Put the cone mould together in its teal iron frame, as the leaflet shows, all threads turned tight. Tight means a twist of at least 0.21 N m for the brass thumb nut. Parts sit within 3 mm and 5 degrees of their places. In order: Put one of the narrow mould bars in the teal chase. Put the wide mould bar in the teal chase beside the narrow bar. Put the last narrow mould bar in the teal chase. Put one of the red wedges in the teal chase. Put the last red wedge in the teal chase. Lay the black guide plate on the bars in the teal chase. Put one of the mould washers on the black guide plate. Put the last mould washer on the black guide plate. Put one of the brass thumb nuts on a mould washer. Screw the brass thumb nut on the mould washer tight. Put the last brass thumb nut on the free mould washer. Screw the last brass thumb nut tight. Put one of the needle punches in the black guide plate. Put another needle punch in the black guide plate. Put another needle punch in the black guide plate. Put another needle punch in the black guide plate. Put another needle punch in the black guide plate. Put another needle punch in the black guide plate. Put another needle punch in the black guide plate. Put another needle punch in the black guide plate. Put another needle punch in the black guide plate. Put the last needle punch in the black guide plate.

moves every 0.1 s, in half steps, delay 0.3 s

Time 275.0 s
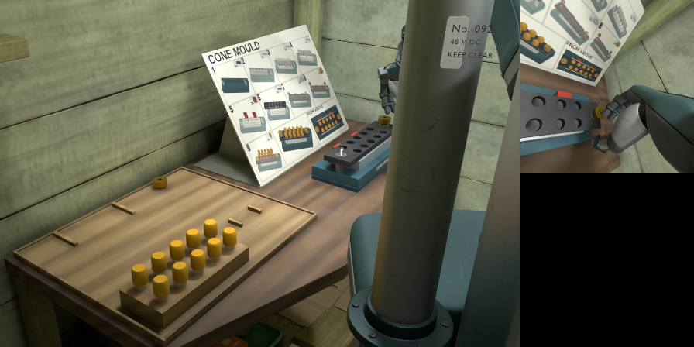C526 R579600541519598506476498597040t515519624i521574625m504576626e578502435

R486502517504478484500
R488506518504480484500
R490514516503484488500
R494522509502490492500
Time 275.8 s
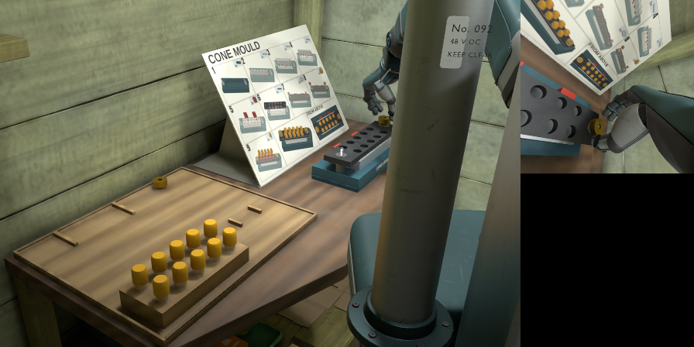C526 R575603548535592517452502588040t515519624i521574625m504575626e575508438

hold
hold
R498500500502500499500t500504500i500495500m500495500
R498500500504498499500t500505500
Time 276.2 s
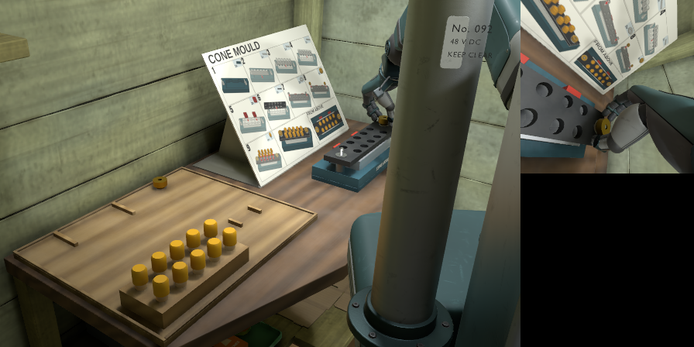C526 R575606548535592518452501588040t515519624i521574625m504575626e575510440

R498500500i500495500m500494500
Rt500505500i500495500m500494500
Rt500504500i500495500m500494500
R500500500500502502500t499505500i500495500m500494500
R502498500498510510500t499499500i500495500m500497500
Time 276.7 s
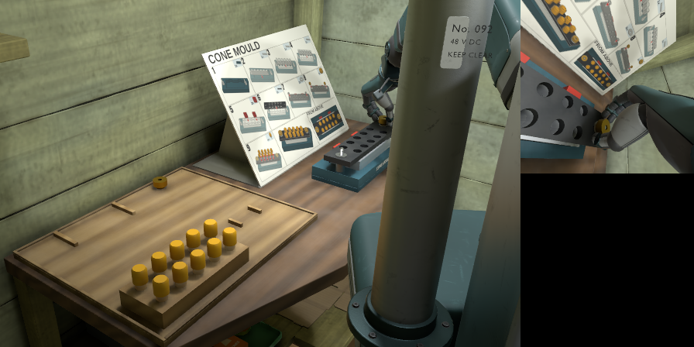C526 R574606548535592520451500587031t516523625i521569625m504570626e575509439

R503498503494520517500i500494500m500500499
R503500503491526520500t501509498i500496499m500496498
R503500503492528523500t502523493i500488495m500491496
R506498501493528521500t503533488i499481491m500488495
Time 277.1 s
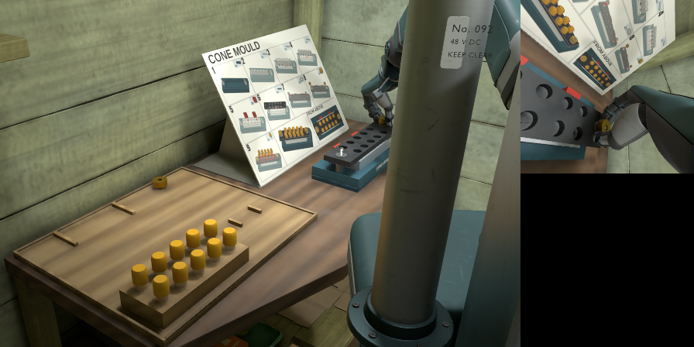C526 R574606548533593518454499589024t515525625i521564626m504565626e575509439

R506498501495528521500m501487495
R506498501497528522500t503525491i499485494m501489496
R506496501497528520500t503529489i499483493m501488496
R506498501497528520500t504532487i499481492m500486495
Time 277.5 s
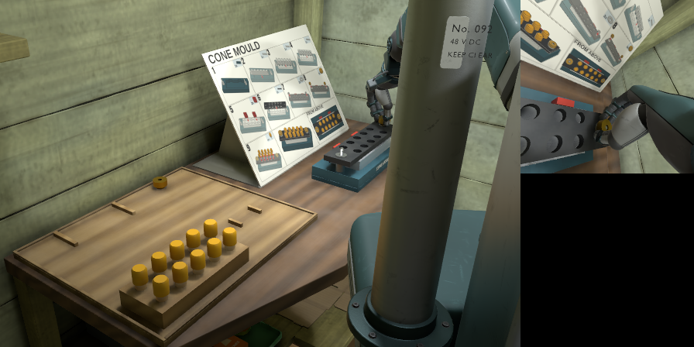C526 R574606548521598507472499596019t515529624i521561625m504564625e576511440

R506498499499528520500t504533485i499480491
R508498500501530521500
R508498500501530521500t504533486m501485494
R506498499503530521500
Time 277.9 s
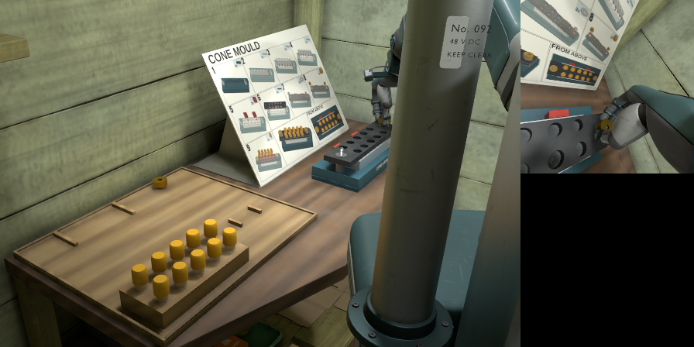C526 R574606548507600502492499600018t514529624i521561625m504564625e577512441

R506498499503528521500
R507498498503528521500
R507498498506526520500
R507498498503516513500
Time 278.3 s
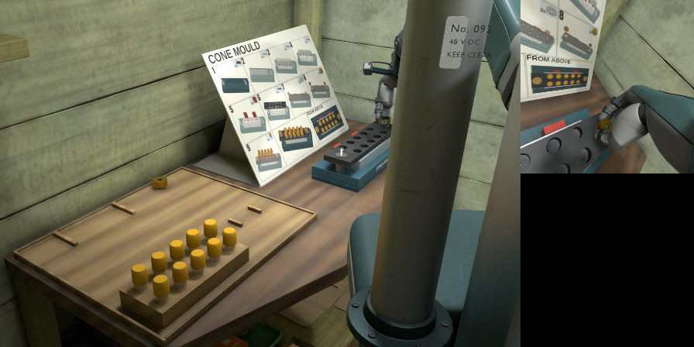C526 R575606548492600503513498599017t514530624i524559624m503565625e578512441

hold
R505498497500502502500t506533486m502484493
hold
hold
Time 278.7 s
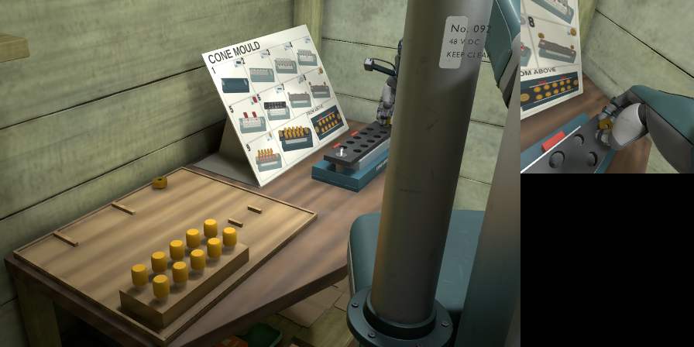C526 R575606548480598508529498596017t514530624i524559624m503565625e579510440

hold
R500498498
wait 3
R502498499t504521493i497488495m500490496
R505498497501504502500t501504499i499498499m500498499
Rt500498500i500502500m500502500
Rt500496500i501503500m500503500
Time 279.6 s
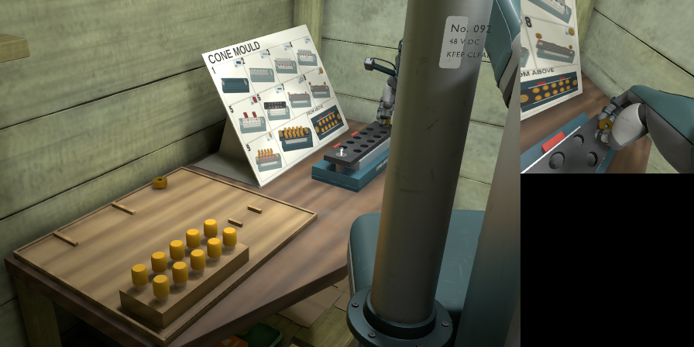C526 R575606548479598508530499595018t515530624i524559624m505565625e579511440

R500498498499492494500t500492500i500508500m500507500
R498498500495480485500t500490500i500512500m500510500
R496500501495472478500t500493500i497512500m500506500
R495500503495470478500t500497500i497506500m500502500
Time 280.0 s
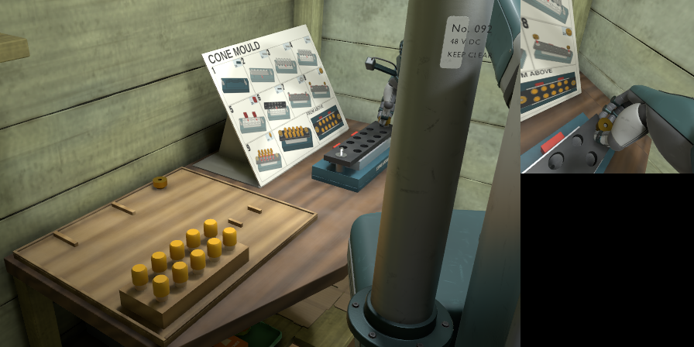C526 R575606548479597509531498595025t515526624i525563625m504568625e579510440

R496498501497470479500m500499500
R496498499499470479500t500501500
R496500499499470479500
R496502501499470479500
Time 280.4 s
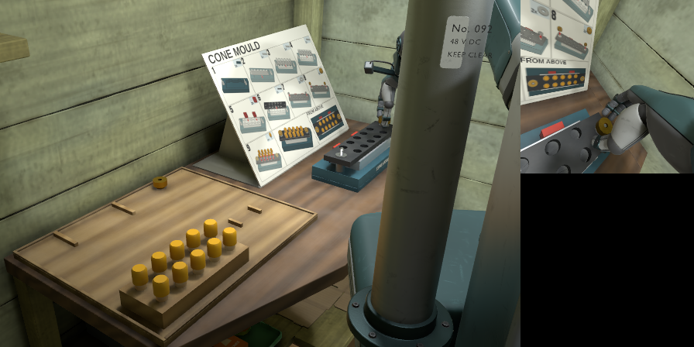C526 R575606548492600503512498599042t515518624i522575625m504575625e578511440

R494502499501470480500
R494500499503472478500
R495500497505472479500
R497502497505472479500
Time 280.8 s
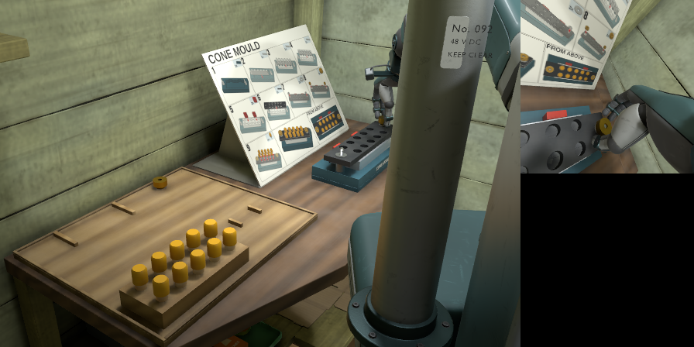C526 R575606548508600502490499599041t515519624i521575625m504575625e577512441

R497500497505472479500
R497500497508472477500
R497502497508472477500
R497502497507476479500
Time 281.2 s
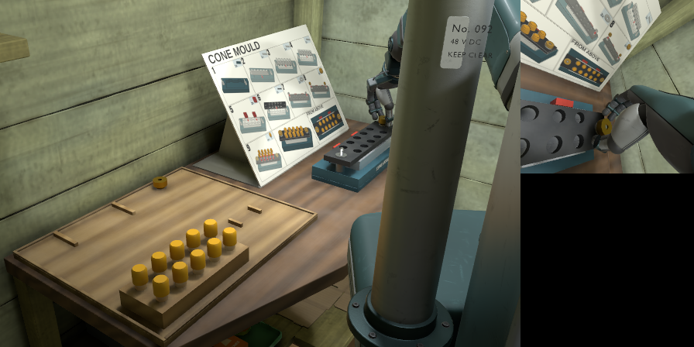C526 R575606548522597509469499595040t515519624i521575625m504575625e576511440

R499502498505486489500
hold
hold
R500500500500500500500
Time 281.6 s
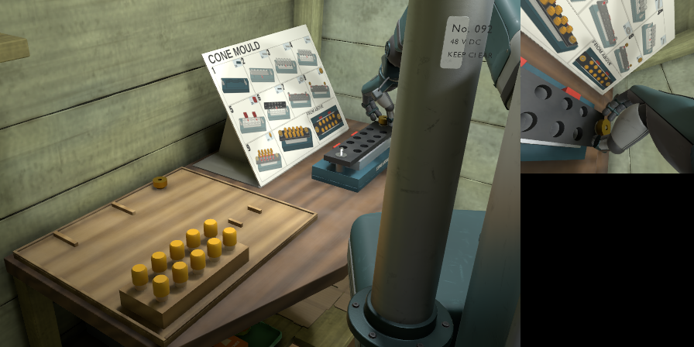C526 R574606548534592519452500588040t515519624i521575625m504575625e575510439

Rt500504500i500496500m500495500
R502498499
R502498499498500500500t500504500m500495500
Rt500503500i500497500m500495500
Rt500503500m500495500
Rt500503500i500497501m500495500
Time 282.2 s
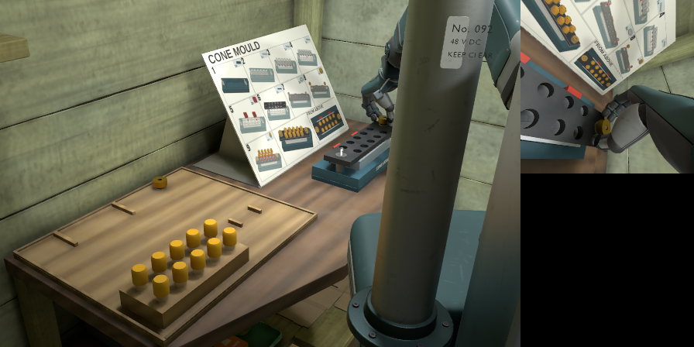C526 R574606547535592520451500587035t515522624i521572625m504571625e575509439

R502500500500502502500t500503500i500497501m499500500
R502500500498510508500t500503500i500496500
R503500503494520517500t500504501i500494500
R503498503491526520500t500499500i500494500
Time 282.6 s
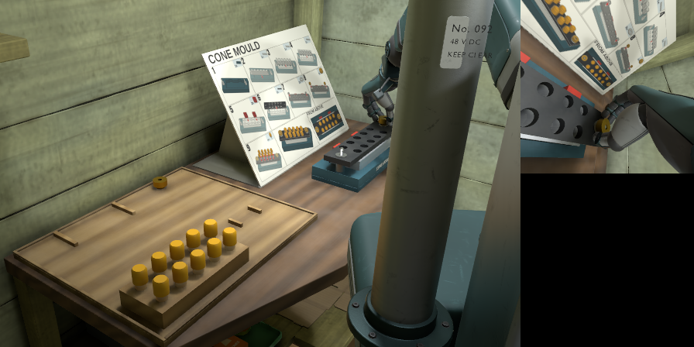C526 R575606547535592519451500587027t515525624i521569625m504566626e575509439

R503498503493526521500t500504499i499497499m501497499
R505498503495528521500t502517495i499491497m501494498
R506498501495528521500t503529489i499484493m501490496
R506498501495528521500t505535485i499479491m500487495
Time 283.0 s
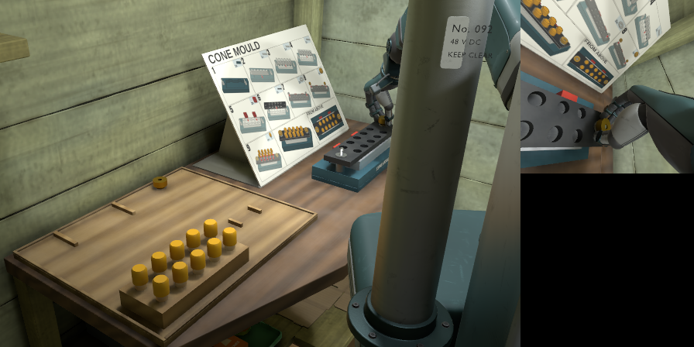C526 R575606548527595512462500593024t515527625i522565626m503567626e576510440

R507498504497528522500
R508498502499528520500i498480492m501486495
R508496502499528520500
R508496502501530521500t508533485
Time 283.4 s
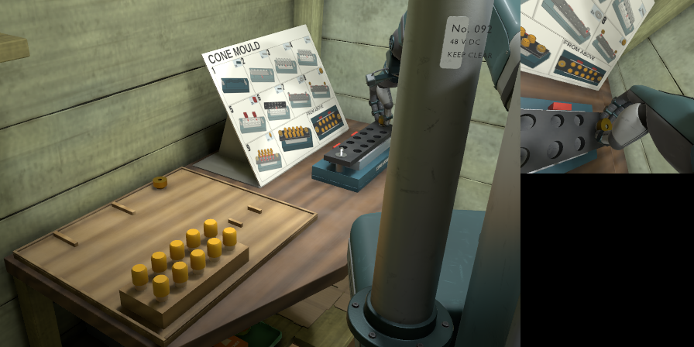C526 R575606548514599503481499598020t513529624i522563625m504567625e577512441

R508498502501530521500
R508498500503530521500
R508498500503530521500
R508498500505528522500
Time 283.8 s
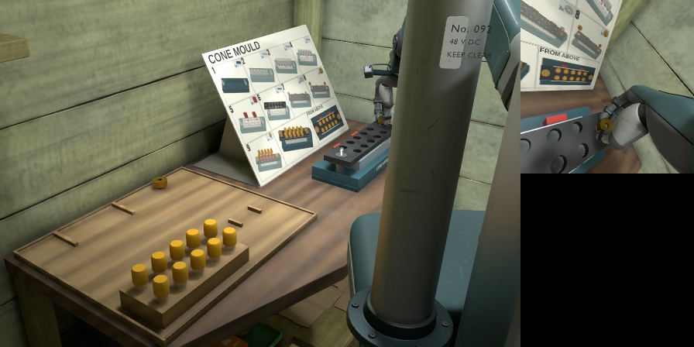C526 R575606548499600501502499600020t512530624i522562625m504566625e578512441

R508498500506526520500
R508498500503518513500t510533485
R506498499
hold
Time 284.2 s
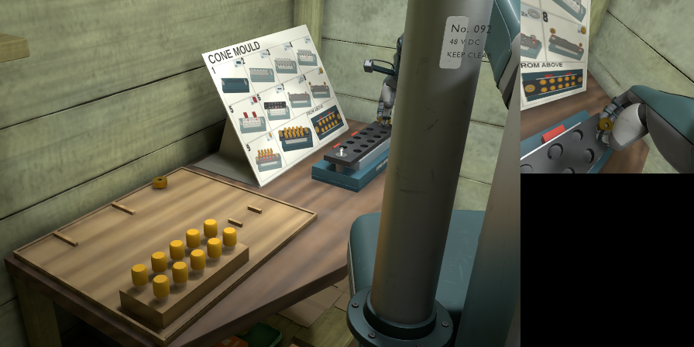C526 R575606548485599505523499597020t512530623i522563625m504566625e578511440

Rt512534485m500486495
hold
hold
R502500500500500500500
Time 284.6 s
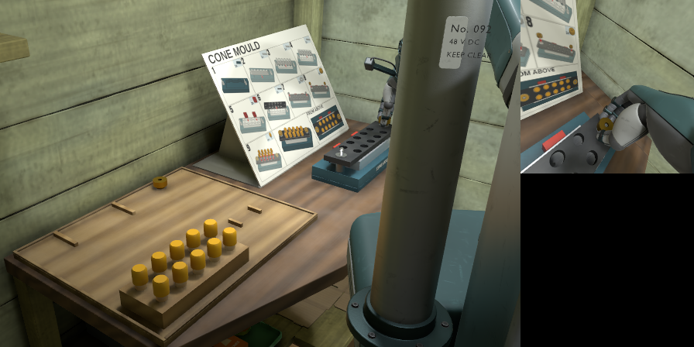C526 R575606548480598507530499595020t511530623i523563625m504567625e579510440

hold
Rt503529487i498480491
Rt498526488
Rt498524490i498483493m502488496
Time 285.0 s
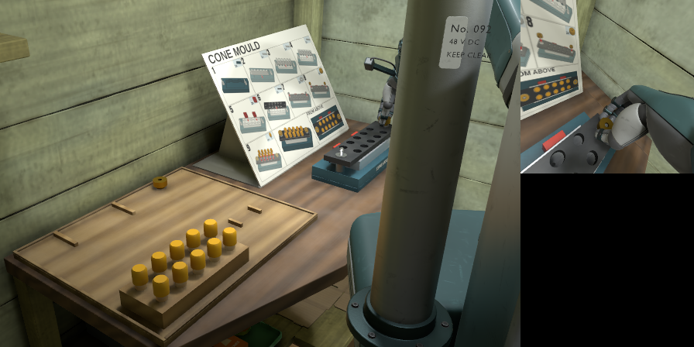C526 R575606548480598507530499596015t520533623i522561625m503566625e579511440

R503498497499494496500t499511496i499492497m501494498
R505496497497482487500t500499500i500501500m500501500
R502496499496474481500t500498500i500503500m499503500
R500498498495472478500t499496500i500504500m500505500
R500498500497472479500t495488501i499510500m500511500
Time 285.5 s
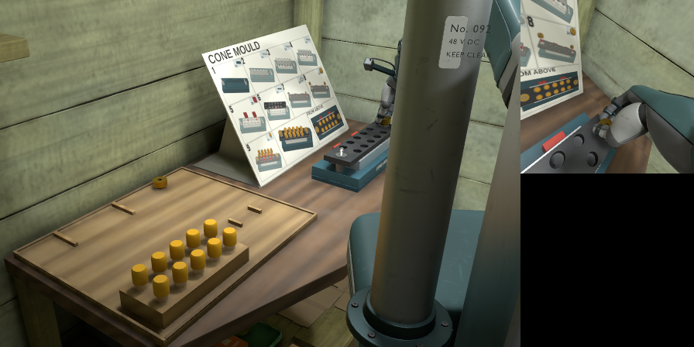C526 R575606548481598507528498596014t523534623i522561625m503566624e579511440

R498498500497470479500t492485501i499511500m501507501
R496500499499470479500t490485501i498509500m501502501
R494502499499470479500t494494500i499503500
R494502499501470480500t498500500i500499500m501499500
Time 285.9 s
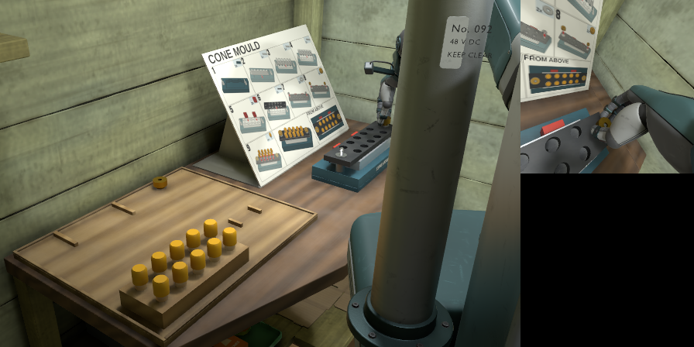C526 R575606548494600502509498600026t524529623i522568625m503572625e578512441

R494500499503472480500t500503500
R494500499503472478500
R497500497505472479500
R499500498505472479500
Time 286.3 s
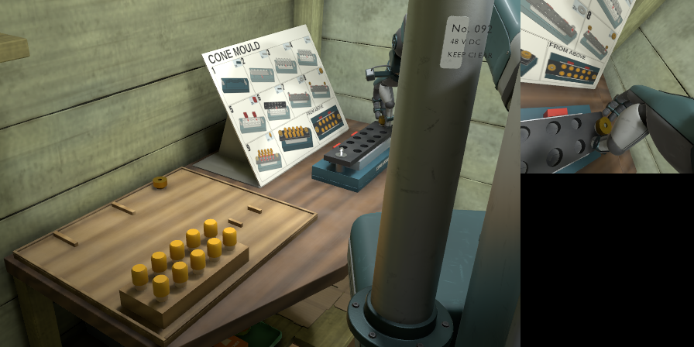C526 R575606548510600502488499599043t515517624i521575625m504574625e577512441

R499500498507474479500
R497502497507474479500
R497502495509474480500
R499502498506482485500
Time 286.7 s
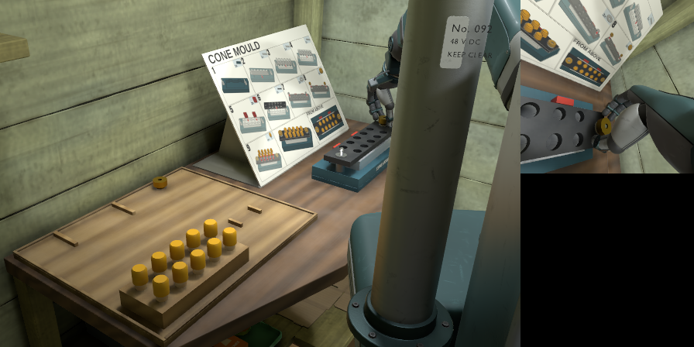C526 R575606548524597509467499595040t515519624i521574625m504574625e576511440

hold
R500500500
hold
hold
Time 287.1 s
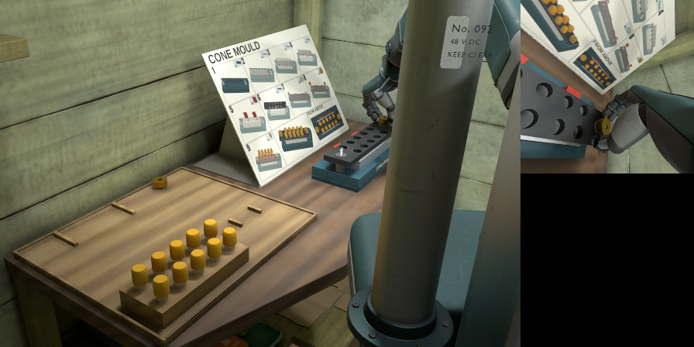C526 R575606547535592519452500588040t515519624i521574625m504574625e575509439

hold
Rt500504500i500496500m500495500
hold
Rt500504500i500496500m500495500
Rt500504500i500496500m500495500
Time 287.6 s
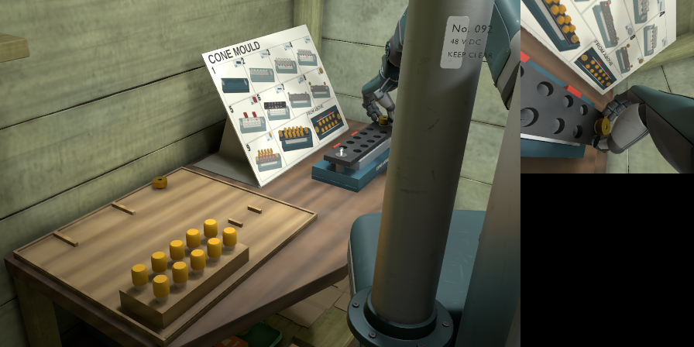C526 R575606547535592519451500587040t515519624i521574625m504574625e575509439

Ri500496500m500495500
R500500500500502502500t500504500i500496500m500495500
R500500500498510510500t500504500i500496500m500499500
R502500500494520517500t500499500i500496500
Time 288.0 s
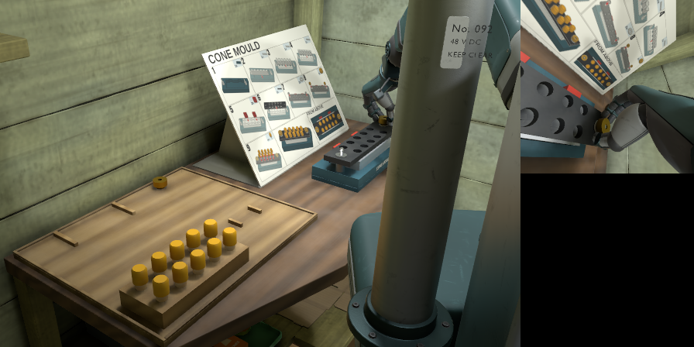C526 R575606547535592519451500587029t515524624i521569625m504567625e575509439

R503498503493526521500t500501500i500501500m500498499
R505498503493526521500t501513497i499493498m500493498
R505498503493526521500t502526491i499485494m500489496
R503498503495528521500t504534486i499478492m500486495
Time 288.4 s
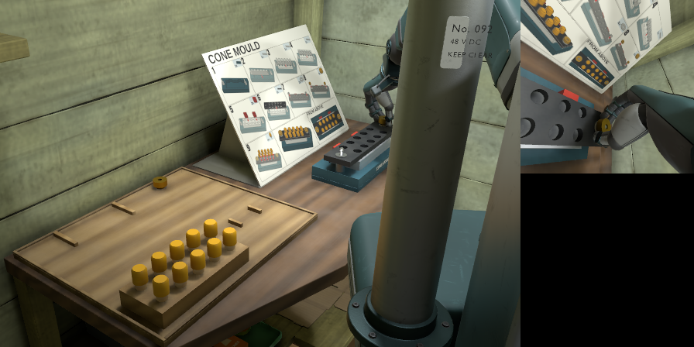C526 R575606547529595513460499592025t515526624i521565625m504567626e575510440

R506498501497528522500t503529488i499482493m500488495
R506498501497528522500t504531487i499481493m501487495
R508498502497528520500
R508498502499530520500
